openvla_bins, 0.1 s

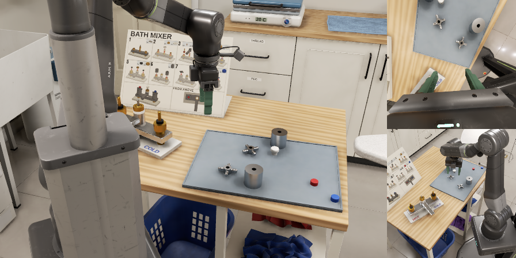R 34 -72 1146, 0 86 51, 14 51 -85, 68. Base. Camera 737, 0 -86 -51

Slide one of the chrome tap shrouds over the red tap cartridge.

140 137 124 127 115 121 157 128 128 128
